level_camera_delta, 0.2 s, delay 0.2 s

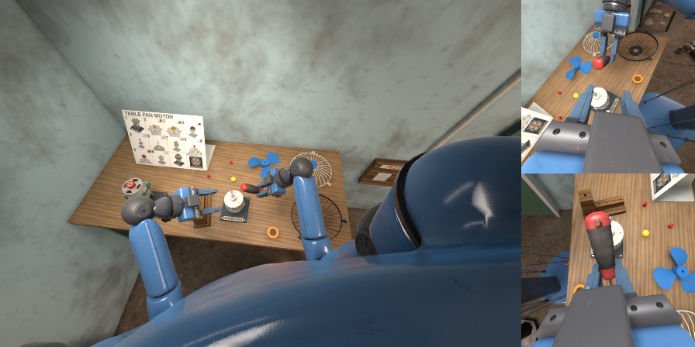R -1 687 352, -60 80 5, -5 -9 99, 26. L -156 591 266, 68 61 40, 26 30 -92, 52. Base. Camera 1697, 0 84 54, 100 0 0

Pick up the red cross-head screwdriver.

R438480465522474512474 L500500500 B500500500
